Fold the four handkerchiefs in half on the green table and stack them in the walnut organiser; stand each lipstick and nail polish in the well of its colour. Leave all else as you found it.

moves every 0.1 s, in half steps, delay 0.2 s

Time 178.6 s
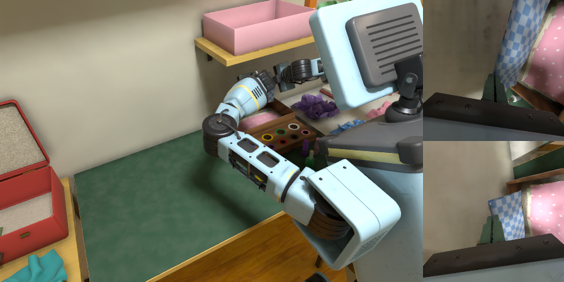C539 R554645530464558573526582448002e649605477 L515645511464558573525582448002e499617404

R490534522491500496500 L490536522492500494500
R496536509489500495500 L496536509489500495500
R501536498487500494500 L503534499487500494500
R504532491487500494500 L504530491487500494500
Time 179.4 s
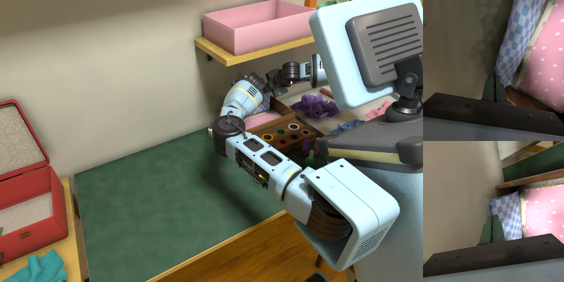C539 R552659534469571563531570436002e642611477 L513659515469571563531570436002e504621408

R518512466489500495500 L516514465489500495500e486492487
R518516466487500494500 L516516465487500494500
R518518466485500493500e512494503 L518516466487500494500
R516522465485500493500e510496502 L517522468485500493500
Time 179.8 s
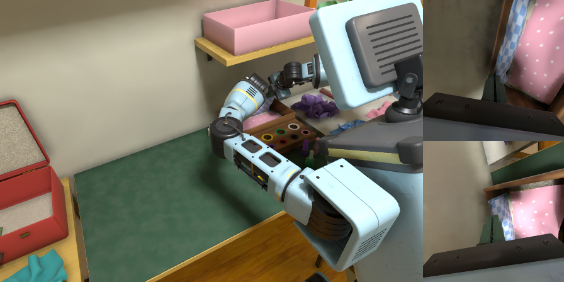C539 R556662527472577557534563431002e646611478 L517662508472577557534564431002e501620406

R515524467487500494500e507500503 L515524467486500492500
R516528470488500492500 L517526468486500492500
R513522471485500493500 L513522471487500494500
R515524472485500493500 L514524474487500494500
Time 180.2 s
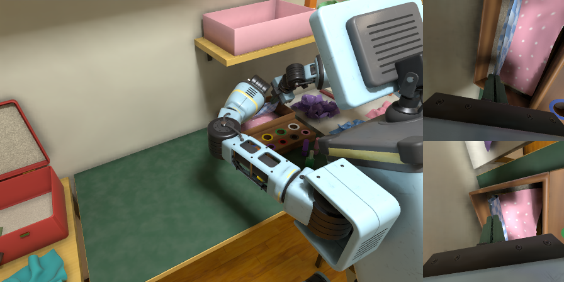C539 R559667520476584549537555425002e647611478 L520667501476584549537554425002e500621405

R514524474487500494500 L514524474487500494500
R512526475487500494500 L513524475487500494500
R510524478488500492500 L511524476487500494500
R508520482490500493500 L508522482489500495500
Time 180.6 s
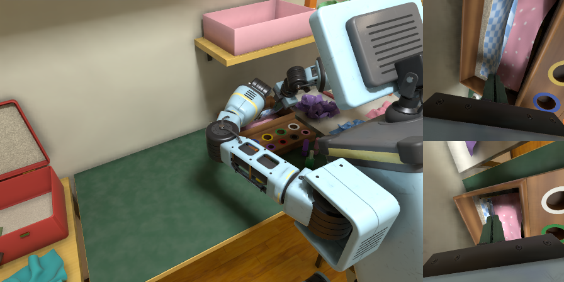C539 R562672514480589541539545420002e648612479 L523672495480589541539546420002e499623404

R507516485493500497500 L507516485491500496500
R505512489495500498500 L504510491
R504508495 L502506495496500498500
R501502498 L501504498
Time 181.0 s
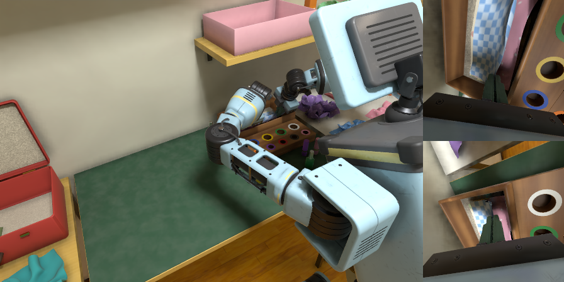C539 R564676511483592535541539417002e648614479 L525676492483592535541539417002e499625404

hold
hold
hold
hold
hold
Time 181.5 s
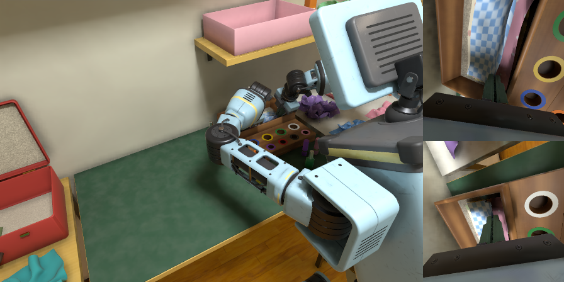C539 R564676510484593534541538417002e648614479 L525676491483593533541537417002e499625404

R500500500500500500514 L500500500503500499506
R500500500500498500506
R500500500500498500509 L498502499500500500508
L501502498
R501500498
R502498495498500499500 L502498496
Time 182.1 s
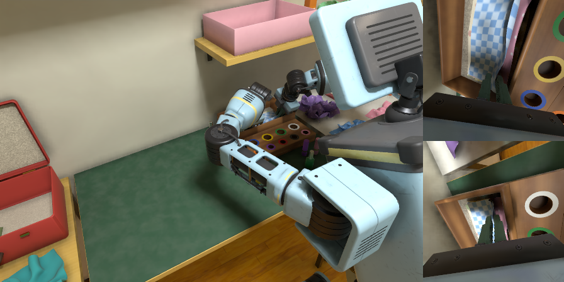C539 R564676510483593534541538417007e648614479 L525676491484593534541538417013e499625404

R503494493 L503494493498500499500
R503492493496500498500 L503490493496500498500
R502488495496500498500 L502486495496500498500
R501482498495500498500 L501482498496500498500
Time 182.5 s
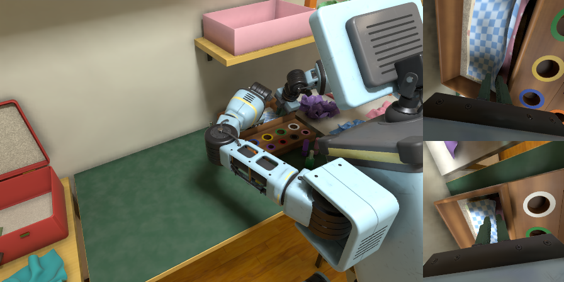C539 R565676509484593533542537417013e649613479 L526676490484593533541537417013e499625404

R500476500495500498500 L500476500495500498500
R500474500496500498500 L502474501
R500476500496500498500 L500474500496500498500
R500480500496500498500 L500482500496500498500
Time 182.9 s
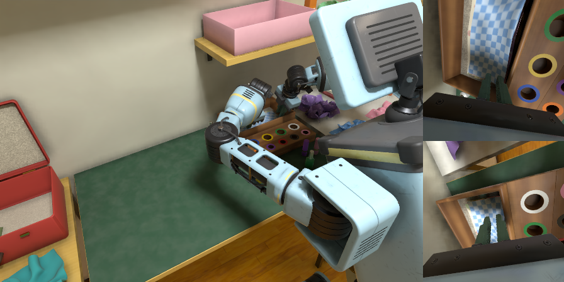C539 R565671509485594529542533416013e648611479 L526671489485594530542533415013e499622404

R499486502 L499488502
hold
hold
hold
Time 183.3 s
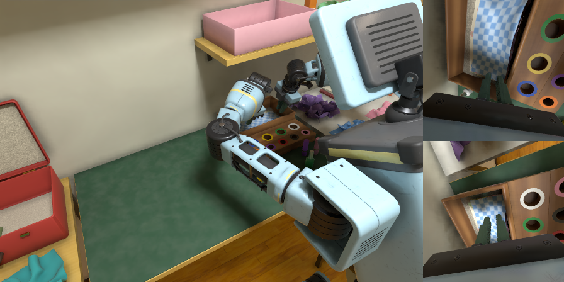C539 R565668509486595528542531415013e648610478 L526668490486595528542532415013e500621405

R503498499 L498498499501498498500
R509496495501498498505 L496496498502494496505
R515494491501494498500 L491494496503490497500
R522492486502490496500 L487494494506484496500
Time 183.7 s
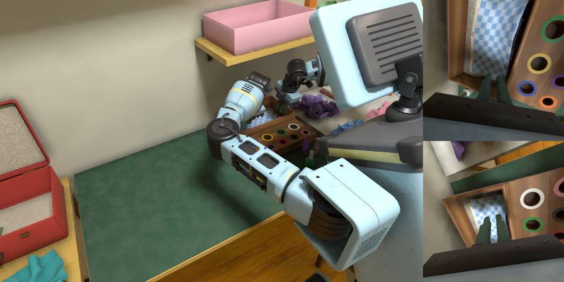C539 R566667508486595528543531415018e649610478 L525668489487595529544532416015e500621404

R531488481502488496500 L483492494509478495500
R537486477502484495500 L481490494510474493500e483494484
R541486477502482495500 L482488492510472493500
R541486477502482495505e541480501 L480488491511472494505
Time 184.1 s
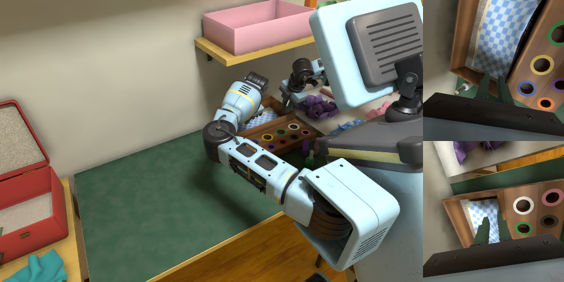C539 R572665505486595528552531420018e656608479 L522666488485594532557534426018e497621402

R541486477501482494500 L479490493511472494500
R541486477502480492500 L479492493510474492500
R542490480502480492500 L482494492509474491500
R540490481502480495504 L482496492510474492504
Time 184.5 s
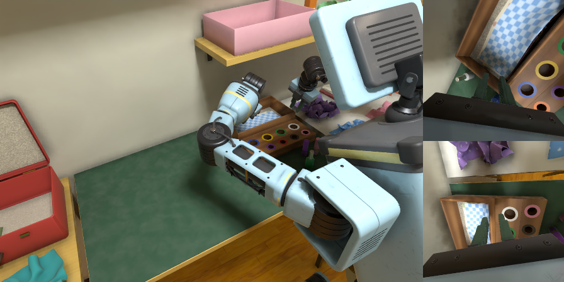C539 R581662499487595528564530429023e665604480 L518664487483592536573537442023e493621398

R542492480502478495500 L481498494510474492500
R542492480501476494500 L481500494509476491500
R541492482499476493500 L482500496508476493500
R541492482499476493500 L479500497510476493500
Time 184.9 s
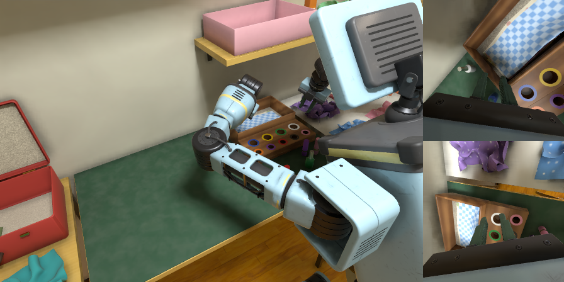C539 R590660495486595527576528441027e674603479 L514663485482590539585535460027e490622395

R541492482501476494500 L479500497510476492500
R542492480499476493503 L480500500509476491504
R542494480497474492500 L479500502509476491500e494500493
R543494482497474492500 L478500501509476491500
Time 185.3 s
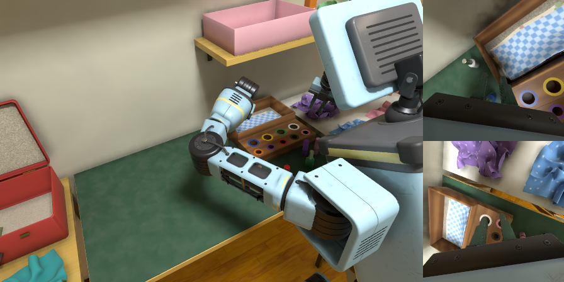C539 R599658491486596524587524456030e684603478 L510663485479588542592532479030e488624392

R543494482497472492500 L478500501510478492500
R543494482497472492504e539494487 L480500504511478490503
R543494482497472492500e537494486 L480500506509478489500
R543494482495472491500 L477500507509478491500
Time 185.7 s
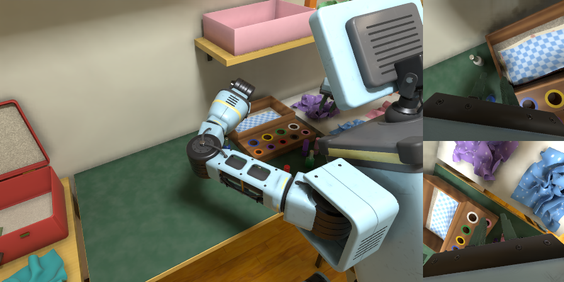C539 R608657487487597519595518475034e693603475 L505663485478587545597526497034e487625390

R543496482495470491500 L477500507509478491500
R545496483495470491500 L477500507509478491500
R544496485493470490500 L476500509510478492500
R544496485493468490503 L478502510511480490504
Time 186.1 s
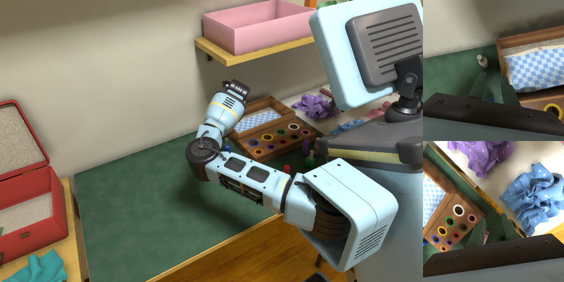C539 R618656483489598514599512496034e701604473 L500663487477585546597518515034e486626389

R544498485493468490500 L477502512509480489500
R546498486493466490500 L477502512509480489500
R546498486492466490500 L481502513509482491500
R543498487492468490500 L479502512509482491500
